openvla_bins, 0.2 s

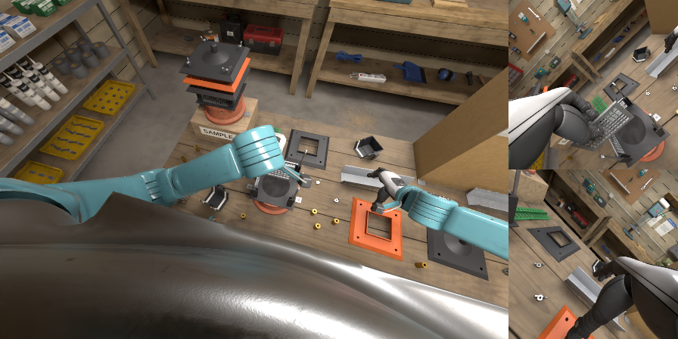R 396 72 646, 1 41 91, 19 -90 40, 96, tips 15 -12 123, 21 106 124, 4 106 125. L 48 -14 516, -1 50 87, -27 83 -48, 0, tips 15 -39 124, 24 -53 126, 6 -54 125. Base. Camera 757, 0 -47 -88

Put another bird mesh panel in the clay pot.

128 128 128 128 128 128 255 128 128 128 128 128 128 128 128 128 140 146 143 127 127 127 0 128 128 128 128 128 128 128 128 128 128 128 128
